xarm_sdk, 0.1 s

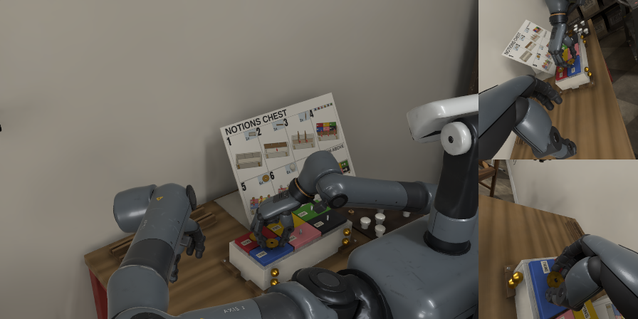R 495 -2 113, -1 2 -100, 63 78 1, 25, tips 17 25 124, 25 67 125, 6 66 125, -13 41 58. L 438 260 209, 1 0 -100, -52 85 0, 66, tips 17 -6 124, 27 -88 125, 6 -88 125, -13 -40 67. Base. Camera -333 623 936, 73 -47 -50, -54 -84 0
right.set_servo_cartesian([495.1, -1.9, 113.1, 179.3, -1.3, 141.2])
right.set_gripper_position(226)
right.move_thumb(17.1, 24.6, 123.7)
right.move_index(25.3, 67.1, 124.9)
right.move_middle(5.6, 66.0, 124.7)
right.move_ring(-13.4, 41.3, 58.3)
left.set_servo_cartesian([438.3, 260.0, 209.2, -179.8, 0.3, -148.5])
left.set_gripper_position(580)
left.move_thumb(16.6, -5.7, 123.8)
left.move_index(27.3, -87.8, 125.0)
left.move_middle(5.6, -87.6, 124.5)
left.move_ring(-13.1, -40.3, 66.5)
base.move(0.0, 0.0, 0.0)

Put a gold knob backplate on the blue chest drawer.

right.set_servo_cartesian([495.7, -1.2, 110.7, 179.0, -1.7, 141.3])
right.set_gripper_position(97)
right.move_thumb(17.9, 32.3, 122.3)
right.move_index(25.4, 63.2, 124.4)
right.move_middle(5.6, 62.9, 123.7)
right.move_ring(-13.2, 40.9, 58.9)
left.set_servo_cartesian([438.4, 259.9, 209.4, -179.8, 0.3, -148.5])
left.set_gripper_position(583)
left.move_thumb(16.8, -5.7, 123.8)
left.move_index(27.8, -88.4, 125.0)
left.move_ring(-13.2, -40.3, 66.6)
